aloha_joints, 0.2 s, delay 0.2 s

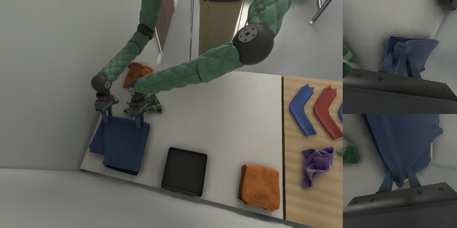R joints 9 21 10 97 24 -70 83, 797 -519 66, 61 0 -79, 79 0 61, 36. L joints 77 -10 -117 70 42 -65 14, 796 -325 64, 61 0 -79, 79 0 61, 36. Torso joints 856. Base. Camera 998 1 881, -32 -19 -93, -21 97 -13
[1.340, -0.175, -2.043, 1.223, 0.741, -1.138, 0.242, 0.32, 0.149, 0.367, 0.172, 1.691, 0.425, -1.227, 1.445, 0.33, 0.856, 0.000, 0.000, 0.000]

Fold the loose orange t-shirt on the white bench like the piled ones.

[1.371, -0.159, -2.040, 1.337, 0.751, -1.204, 0.295, 0.35, 0.088, 0.376, 0.203, 1.793, 0.442, -1.285, 1.464, 0.36, 0.857, 0.000, 0.000, 0.000]
